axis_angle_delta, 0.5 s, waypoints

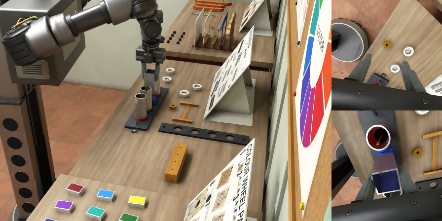R 420 83 131, 0 -1 -100, 99 -16 0, 43. L 381 389 182, 0 0 -100, 97 23 0, 60. Base. Camera 600 -1370 860, -7 85 -52, 100 9 2

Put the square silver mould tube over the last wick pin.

right position: 0.0 -0.1 -4.3; rotation: 0.52 -0.85 -0.04 0.2; gripper: 3.3
left position: 0.0 0.0 0.0; rotation: -0.96 0.26 0.06 0.1
base: 0.0 0.0 0.0
